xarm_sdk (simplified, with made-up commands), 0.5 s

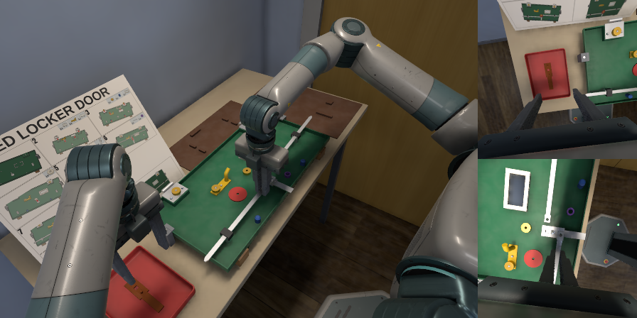R 504 43 39, 0 -5 -100, -100 -9 0, 11. L 525 398 128, 0 0 -100, 9 -100 0, 80. Camera 166 491 686, 50 -53 -69, -76 -65 -5
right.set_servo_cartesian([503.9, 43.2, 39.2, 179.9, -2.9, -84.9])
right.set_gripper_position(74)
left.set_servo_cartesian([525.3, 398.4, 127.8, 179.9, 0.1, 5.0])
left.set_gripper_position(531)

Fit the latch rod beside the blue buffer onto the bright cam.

right.set_servo_cartesian([504.5, 39.6, 32.1, 179.8, -0.3, -84.9])
right.set_gripper_position(0)
left.set_servo_cartesian([525.2, 398.9, 127.5, 180.0, 0.2, 5.0])
